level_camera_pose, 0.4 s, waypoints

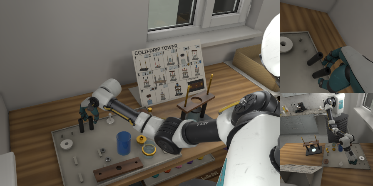R -196 755 809, 0 100 0, -88 0 48, 34, tips 15 23 124, 24 71 126, 6 71 125, -10 41 66, -22 39 59. Base. Camera 825, 2 60 80, 100 -4 0
R451689452500600500412500548034t500500500i500500500m500500500r500500500l500500500 B500500500

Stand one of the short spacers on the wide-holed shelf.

R451689452500600500412500548010t500511500i500489500m500489500
